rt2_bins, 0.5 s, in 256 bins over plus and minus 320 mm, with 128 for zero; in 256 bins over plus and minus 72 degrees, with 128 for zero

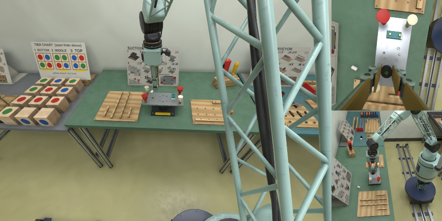R 746 307 175, 1 -1 -100, -100 2 -1, 30. Camera 60 214 674, 69 3 -72, 5 -100 0

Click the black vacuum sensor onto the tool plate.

0 124 133 111 128 128 129 226
